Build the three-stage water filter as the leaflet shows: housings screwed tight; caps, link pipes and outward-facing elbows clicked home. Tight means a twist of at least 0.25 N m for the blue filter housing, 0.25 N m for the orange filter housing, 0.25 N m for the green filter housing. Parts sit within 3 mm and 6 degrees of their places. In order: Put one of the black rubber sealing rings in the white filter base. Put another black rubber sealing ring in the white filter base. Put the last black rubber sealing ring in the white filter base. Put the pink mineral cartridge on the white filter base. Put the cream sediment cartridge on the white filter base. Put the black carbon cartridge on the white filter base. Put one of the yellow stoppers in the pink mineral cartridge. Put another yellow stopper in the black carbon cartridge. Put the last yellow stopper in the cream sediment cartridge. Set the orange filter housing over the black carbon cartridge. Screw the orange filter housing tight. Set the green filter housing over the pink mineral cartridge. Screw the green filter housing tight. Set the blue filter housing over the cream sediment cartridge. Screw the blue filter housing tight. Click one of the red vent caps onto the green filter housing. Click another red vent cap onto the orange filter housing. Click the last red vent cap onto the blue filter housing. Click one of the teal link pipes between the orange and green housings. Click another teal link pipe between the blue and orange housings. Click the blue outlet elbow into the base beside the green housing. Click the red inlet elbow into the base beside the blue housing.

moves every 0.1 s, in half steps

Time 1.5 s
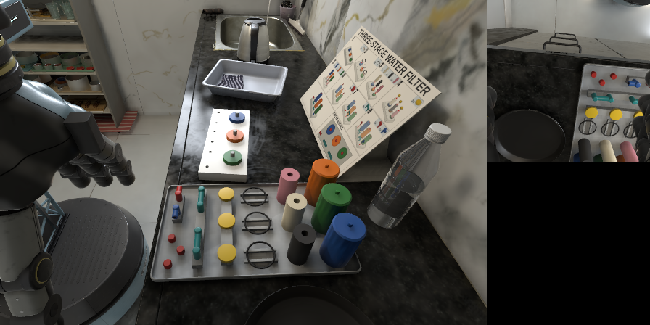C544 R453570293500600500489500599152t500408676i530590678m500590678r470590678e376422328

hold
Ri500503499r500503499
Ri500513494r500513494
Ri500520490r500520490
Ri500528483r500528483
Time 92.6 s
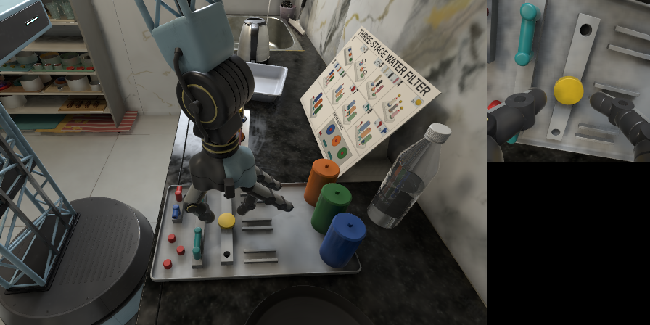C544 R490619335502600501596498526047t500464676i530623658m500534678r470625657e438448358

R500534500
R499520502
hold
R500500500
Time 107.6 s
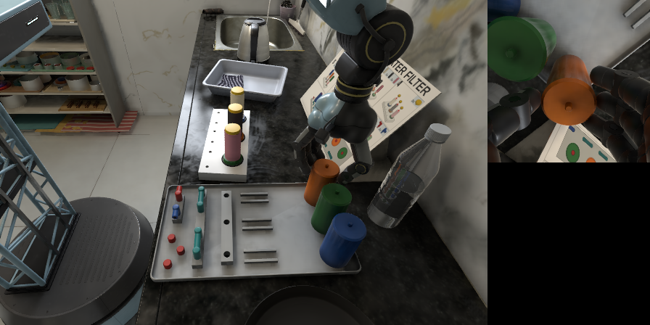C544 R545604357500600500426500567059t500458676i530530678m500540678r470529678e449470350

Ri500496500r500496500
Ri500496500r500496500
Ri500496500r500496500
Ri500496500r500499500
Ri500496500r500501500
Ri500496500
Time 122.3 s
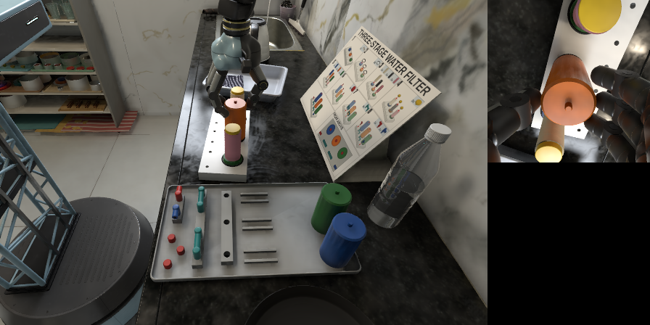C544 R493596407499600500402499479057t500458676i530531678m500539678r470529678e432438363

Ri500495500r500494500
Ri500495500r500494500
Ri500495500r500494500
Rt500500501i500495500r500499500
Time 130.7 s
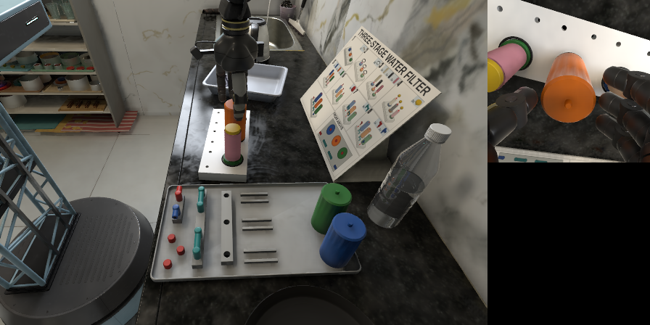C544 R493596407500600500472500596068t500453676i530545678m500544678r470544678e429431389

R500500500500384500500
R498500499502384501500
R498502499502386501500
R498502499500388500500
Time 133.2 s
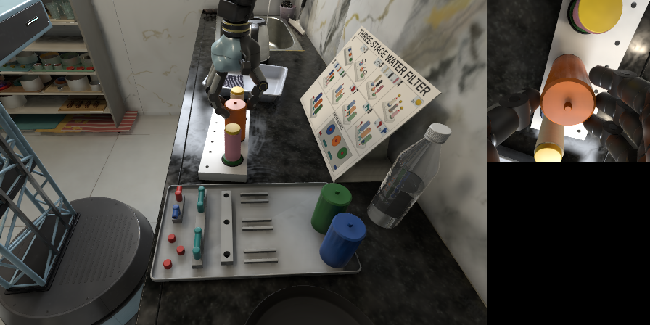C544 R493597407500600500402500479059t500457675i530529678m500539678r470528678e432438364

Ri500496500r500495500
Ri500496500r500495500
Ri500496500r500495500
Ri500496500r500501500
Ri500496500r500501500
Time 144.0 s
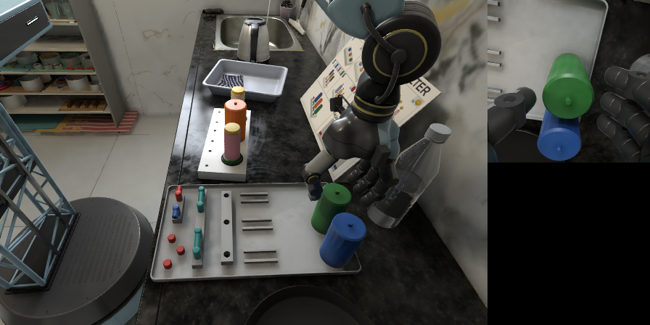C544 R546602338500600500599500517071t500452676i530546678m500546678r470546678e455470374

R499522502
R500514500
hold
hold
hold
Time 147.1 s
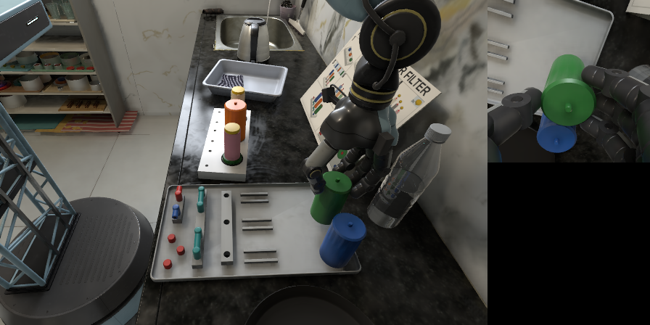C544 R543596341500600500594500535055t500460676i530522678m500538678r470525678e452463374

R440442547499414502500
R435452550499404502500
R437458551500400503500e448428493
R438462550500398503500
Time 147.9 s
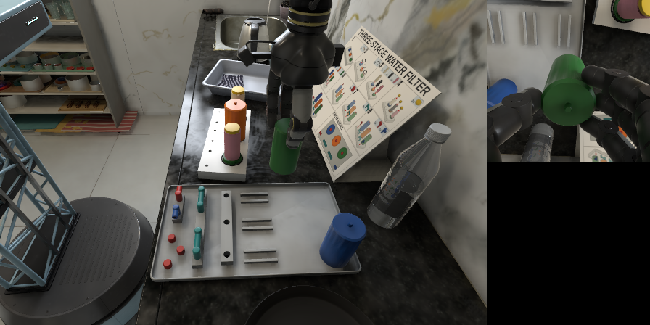C544 R520578360501600500486501599055t500460676i530522678m500538678r470525678e430435370

R443464547502398501500
R443464547502398501500
R440464547500400503500
R435462553500400503500e448460491
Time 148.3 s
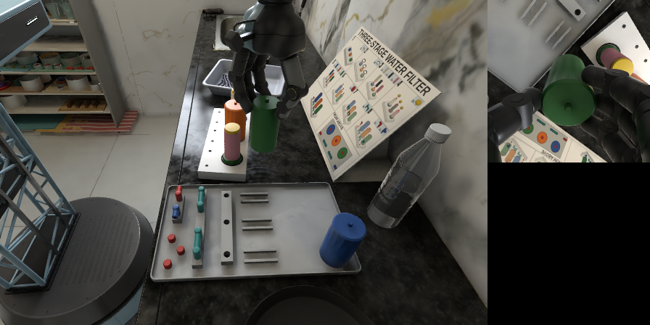C544 R509572368501600500430501572055t500460676i530522678m500538678r470525678e420426366

R433460556500402503500
R435468553502414501500
R442482548502432501500
R457504537502450501500e479492478
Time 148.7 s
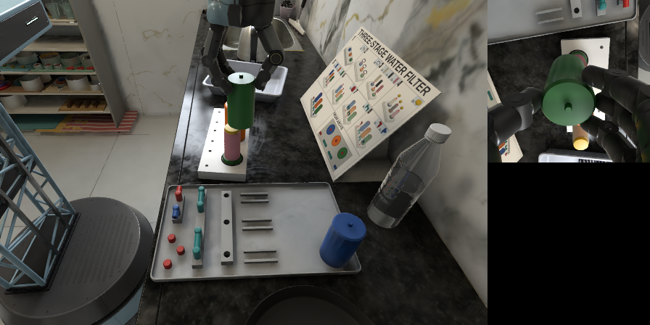C544 R495565380501600500401501511055t500460676i530522678m500538678r470525678e409418365

R472522524500466503500e498510465
R488524508502480501500e509516464
R496516502502492501500e507510479
Re501502493
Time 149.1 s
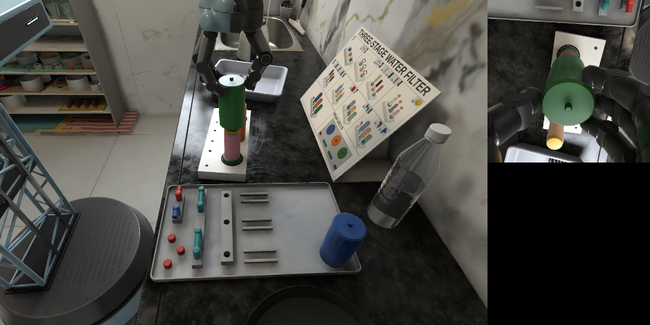C544 R492569383500600500400500493055t500460676i530522678m500538678r470525678e410420359

R499498502500500500500
hold
hold
R500500500
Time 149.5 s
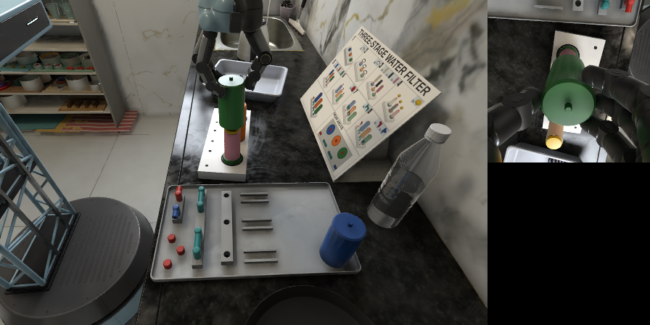C544 R491568383500600500400500493055t500460676i530522678m500538678r470525678e410420359

R502508501e506508489
R503522500502500501500e516520472
R503532500503500503500e521526468
R500538500e524524481
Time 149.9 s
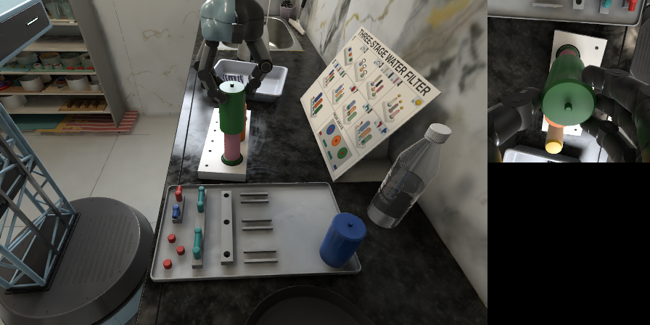C544 R492573383499600501400499493055t500460676i530522678m500538678r470525678e412423355

R499544502e526522493
R499558502e534526497
R501568498i500495499r500494498e538532498
R500570500e540534499
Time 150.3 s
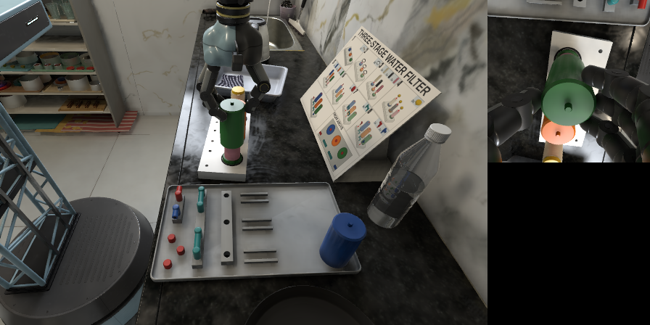C544 R492585383498600502400499493055t500460676i530522678m500538678r470525678e419429354

R500556500e531528500
R499540502e523520501
R500530500
R500526500
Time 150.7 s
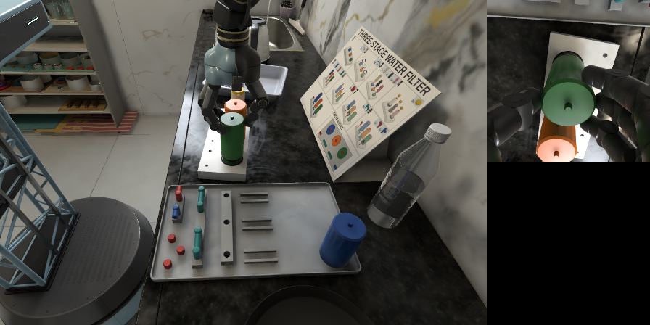C544 R492594384499600502400499493055t500460676i530522678m500538678r470524678e424434354

R498520499
hold
hold
hold
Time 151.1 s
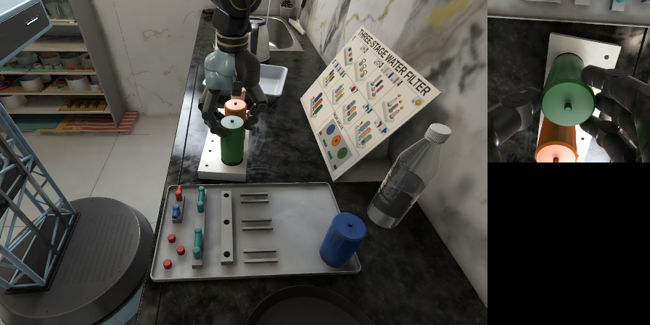C544 R492595384499600502400499493055t500460676i530521678m500538678r470524678e426435354

R500502500500516500500
R499502502500534500500
R499502502500556500500
R500502503500576500500
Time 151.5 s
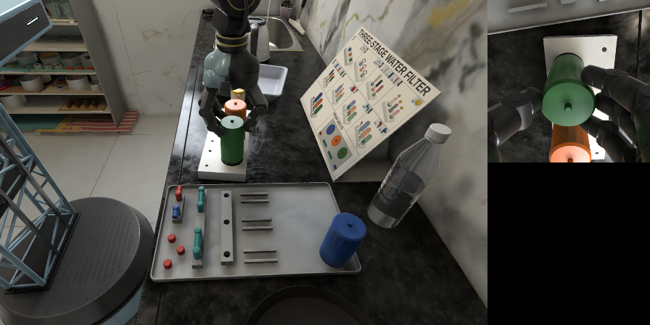C544 R492595384499600502402499520055t500460676i530521678m500538678r470524678e426434357

R500502503500596500500
R500502503500608500500
R502502501500614500500
R503502503500616500500
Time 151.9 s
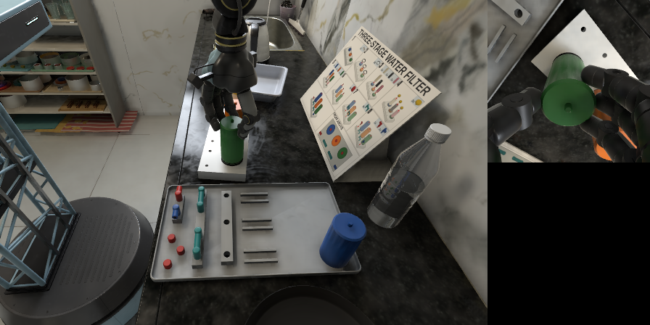C544 R492595384500600502442499581055t500460676i530521678m500538678r470524678e426431367

R503500503500618500500
R503500503500620500500e504492573
R503500503500620500500
R504500501500620500500
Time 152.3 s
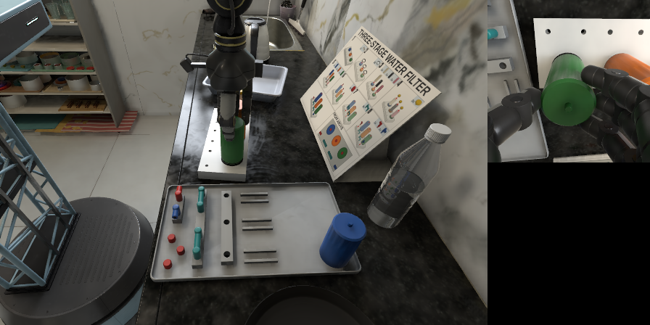C544 R492596384501600501510499600055t500460676i530521678m500538678r470524678e427430381

R504500501501618498500
R506500499500618497500
R506500499498618499500
R506500499500620500500
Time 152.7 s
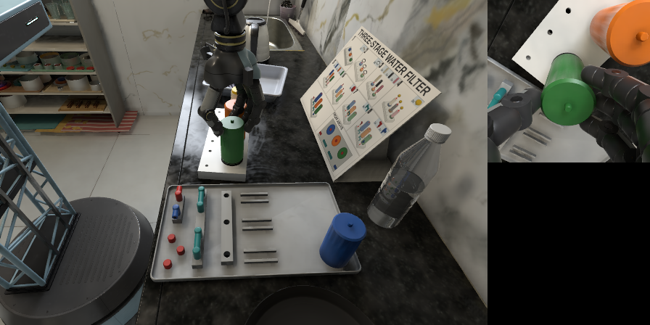C544 R492596384501600499585499552055t500460676i530521678m500538678r470524678e428430393

R506500499500620500500
R504500498501620498500e505512572
R504500498500618500500
R504500498500618500500
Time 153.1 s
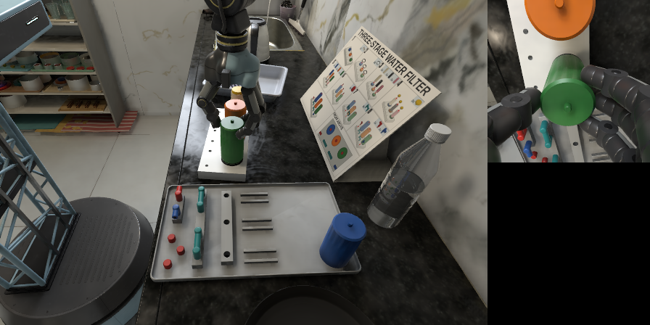C544 R492596384500600499596500473055t500459676i530521678m500537678r470524678e429432407

R503500497500616500500
R503500497498616499500
R501500498498614499500
R501500498500614500500
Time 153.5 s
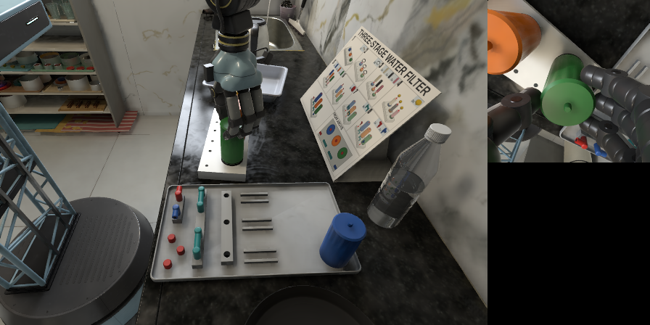C544 R492596384499600499556500417055t500459676i530521678m500537678r470524678e430436419

R501500498501612498500
R501500498500608500500e503530559
R500500500500606500500
R500500500500604500500
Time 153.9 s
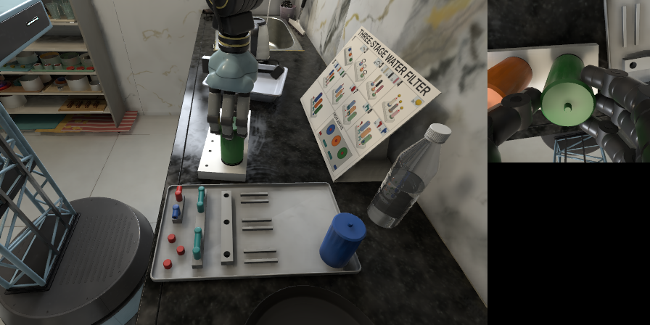C544 R492596384498600500474500403055t500460676i530521678m500537678r470524678e430441430

R500500500500602500500
R500500500500602500500
R502500501500602500500e502534551
R502500501500600500500
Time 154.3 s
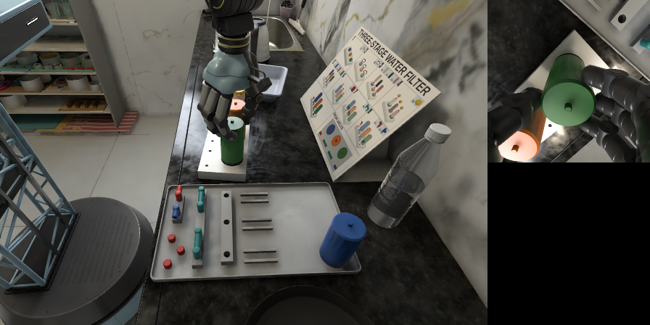C544 R492596383498600501422499437055t500460676i530521678m500538678r470524678e431447439

R500500503500598500500
R500500503501594498500
R500500503501586498500e499528536
R500500503500570500500
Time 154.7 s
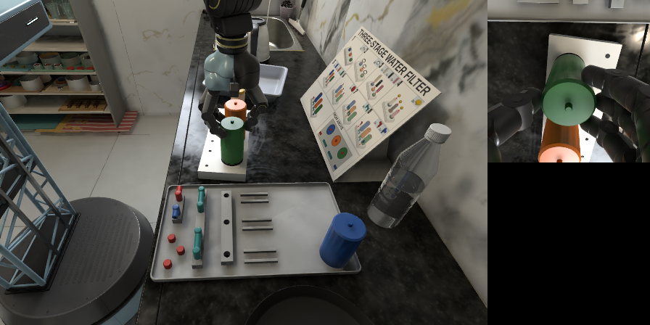C544 R492596383499600501400499504055t500460676i530522678m500538678r470525678e431453447

R502500504500548500500
R502498501501528498500
hold
hold
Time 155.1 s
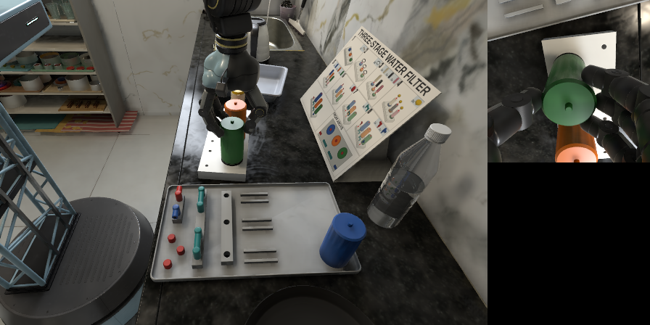C544 R492596383500600502402499522055t500460676i530522678m500538678r470525678e431455450

hold
R503496503500498500500t500505499i500497499m500497499r500497499
R502494504500496500500t500501500i500499500m500499500r500499500
R502490504500494500500t500499500i500501500m500501500r500501500
R500486503500492500500t500499500
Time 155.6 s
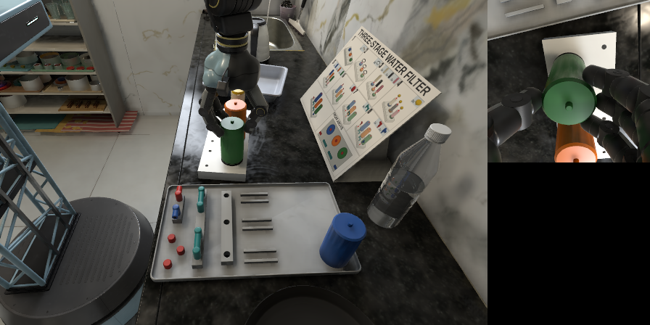C544 R492596384499600501402499521057t500459676i530523679m500539678r470526678e431455450

R502480501500490500500t500499500i500500499m500501500r500501500
R500478500500482500500t500498500i500500499m500501500r500502500
R500484500500458500500t500495500i500504499m500505500r500505500
R500494500500432500500t500491500i500511499m500508500r500512500e498476475
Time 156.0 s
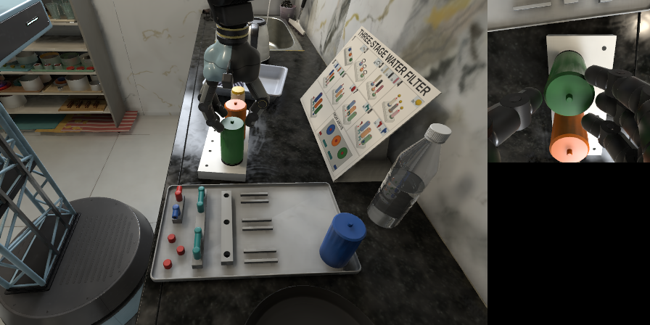C544 R492592384499600501401499511059t500458676i530525679m500540678r470527678e429451448

R501500498500412500500i500515500m500508500r500516500
R501500498500404500500t500495500i500515500m500504500
R501498498500402500500t500499500i500510500m500501500
R500498497500400500500t500501500m500499500e498472462
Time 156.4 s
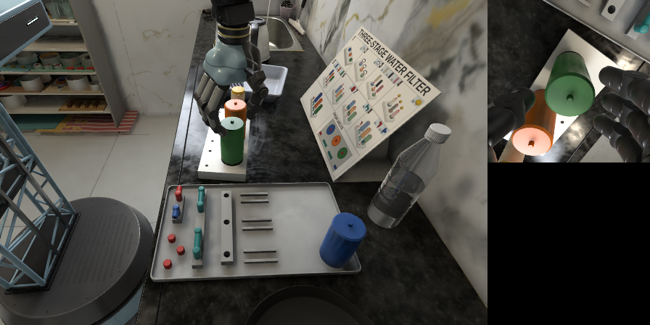C544 R492592384499600501412499452074t500451676i530540678m500548678r470542678e429445440

R500500500500398500500t500502500m500498500
R500500500500396500500t500503500m500497500r500501500
R500500500498396499500m500497500
R500500500498394499500
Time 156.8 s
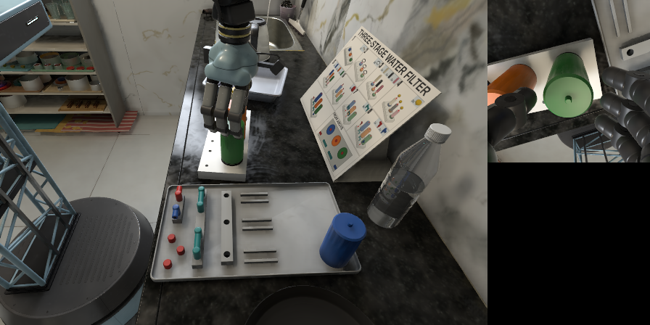C544 R492592383499600500474499403069t500453676i530544678m500545678r470544678e428439431

R500500500500394500500
R501498498500394500500
R501498498499396502500
R500498503500394500500
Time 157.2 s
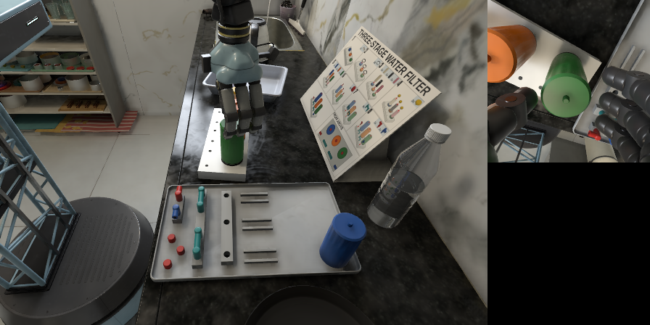C544 R492592383499600499547499412068t500453676i530544678m500545678r470544678e427434420

R500500503500392500500e497482451
R500500500500390500500
R498500499500388500500
R499500502500388500500
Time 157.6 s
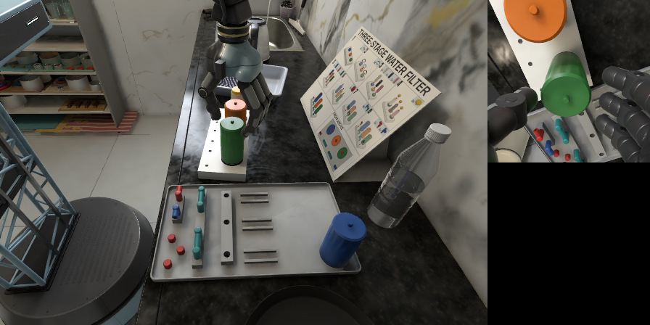C544 R493592384500600498595499470068t500453676i530544678m500544678r470544678e427430410

R498498499500386500500
R499500502500384500500
R499500502500384500500
R500500500500384500500
